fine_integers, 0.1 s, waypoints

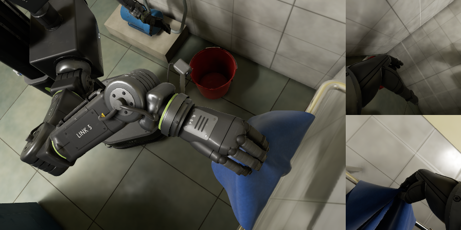R 518 -570 1213, 57 -42 -70, 51 -48 71, 0, tips 14 34 103, 18 45 105, 3 42 105, -10 46 101, -23 47 92. L 335 228 542, 2 -100 3, -98 -2 20, 81, tips 13 10 103, 18 -89 104, 3 -89 105, -11 -90 102, -24 -88 86. Camera 453 -623 1591, -12 34 -93, 96 -18 -19
51847,-56951,121255,21867,9951,4913,0,1379,3447,10323,1799,4538,10517,287,4207,10465,-1014,4581,10133,-2256,4733,9177,33499,22783,54237,12865,-10295,10900,8060,1264,1029,10332,1775,-8899,10427,333,-8948,10526,-1056,-9014,10208,-2365,-8787,8575

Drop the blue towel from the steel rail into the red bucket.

51549,-56630,122063,21845,9942,4909,91,1463,4598,9850,1690,3693,10155,360,3854,10294,-1014,4564,10125,-2326,4653,9207,33468,22809,54243,12859,-10302,10906,8060,1263,1028,10332,1776,-8898,10428,333,-8947,10526,-1057,-9014,10208,-2365,-8786,8575
